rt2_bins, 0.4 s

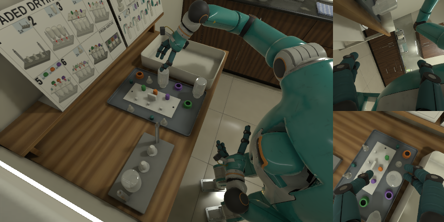R 429 -456 174, 53 2 -85, 4 -100 1, 67, tips 0 -43 145, 12 42 146, -12 42 147. L 159 -140 45, -31 -94 -12, -40 1 92, 126, tips 0 75 145, 12 -74 147, -12 -74 147. Base. Camera 472 116 630, -8 -56 -82, -100 8 4

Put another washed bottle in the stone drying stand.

0 120 118 115 127 127 123 118 128 128 128 128 128 128 128 128 128 128 128 128 128 128 128 0 128 128 128 128 128 128 128 128 128 128 128 128
